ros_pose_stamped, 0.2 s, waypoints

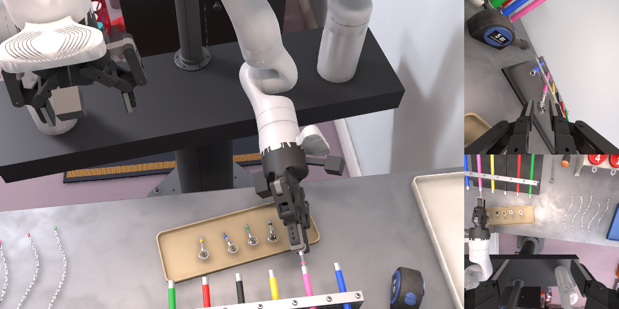R 421 -185 1155, 0 0 -100, 0 -100 0, 85. L 528 69 898, 98 -11 -14, 8 -44 90, 25. Camera 836 -104 1609, -56 13 -82, 23 97 -1
right_pose: {position: {x: 0.4208, y: -0.1852, z: 1.1549}, orientation: {x: -1.000, y: 0.000, z: -0.001, w: 0.000}}
right_gripper: {position: 0.0853}
left_pose: {position: {x: 0.5278, y: 0.0692, z: 0.8978}, orientation: {x: 0.659, y: 0.367, z: 0.533, w: 0.383}}
left_gripper: {position: 0.0247}

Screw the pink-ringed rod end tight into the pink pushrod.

right_pose: {position: {x: 0.4209, y: -0.1852, z: 1.1549}, orientation: {x: -1.000, y: 0.000, z: 0.000, w: 0.000}}
left_pose: {position: {x: 0.5289, y: 0.0689, z: 0.8970}, orientation: {x: 0.593, y: 0.469, z: 0.461, w: 0.464}}
left_gripper: {position: 0.0086}
